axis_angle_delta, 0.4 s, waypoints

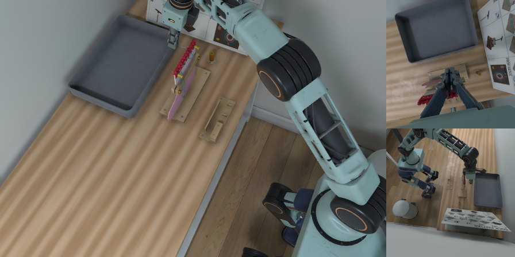R 645 -262 982, 19 0 -98, 2 -100 1, 1. Base. Camera 262 346 1825, 22 -39 -89, -90 -44 -3

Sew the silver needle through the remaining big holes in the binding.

position: -1.2 0.0 0.1; rotation: -0.71 0.54 0.45 0.1; gripper: 0.0
base: 0.0 0.0 0.0
